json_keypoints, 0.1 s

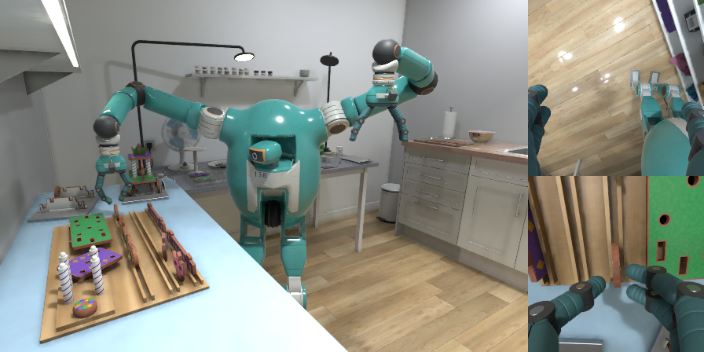R 282 -527 86, 0 0 -100, 55 -84 0, 19, tips 0 -19 145, 12 18 146, -12 18 147. L 316 314 299, 0 0 -100, 0 -100 0, 126, tips 0 75 145, 12 -74 147, -12 -74 147. Base. Camera 1250 3 414, -97 -3 -25, -3 100 0
{"right": {"points": [281.4, -526.1, 206.4, 270.8, -510.2, 86.3, 292.4, -543.2, 86.5], "thumb": [0.0, -18.8, 145.1], "index": [11.5, 17.8, 146.2], "middle": [-11.5, 17.8, 146.6]}, "left": {"points": [316.1, 313.8, 419.0, 316.4, 240.6, 299.1, 316.2, 386.7, 298.9], "thumb": [0.0, 75.1, 145.4], "index": [11.5, -74.0, 146.6], "middle": [-11.5, -74.0, 146.5]}, "base": [0.0, 0.0, 0.000]}

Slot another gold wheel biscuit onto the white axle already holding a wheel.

{"right": {"points": [281.8, -525.7, 204.8, 271.2, -509.8, 84.7, 292.8, -542.8, 84.9], "thumb": [0.0, -19.3, 144.9], "index": [11.5, 18.0, 146.1], "middle": [-11.5, 18.3, 146.5]}, "left": {"points": [316.4, 313.6, 419.0, 316.7, 240.3, 299.1, 316.5, 386.4, 298.9]}}
